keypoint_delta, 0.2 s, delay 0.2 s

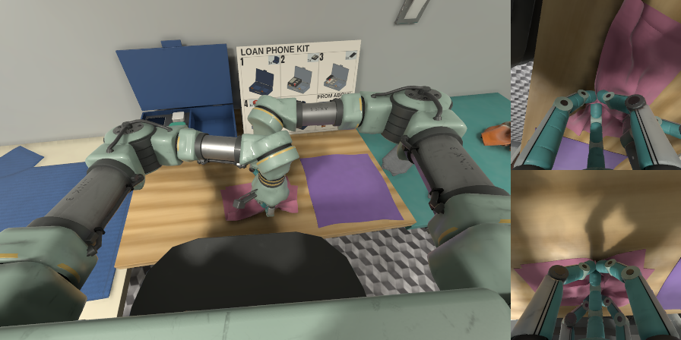R 31 527 348, 1 100 -7, 90 -4 -44, 2, tips 0 -9 145, 7 4 146, -8 4 145. L 36 528 263, 0 100 2, -90 -1 44, 3, tips 0 11 145, 6 -3 146, -10 -5 144. Base. Head -4 53. Camera 546, 0 80 60, 100 0 0

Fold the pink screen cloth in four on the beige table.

R500501500465502517536499483t500481501i517510501m484510502 L500500500465500517535500484t500517502i518490500m485491503 B500500500 E499500
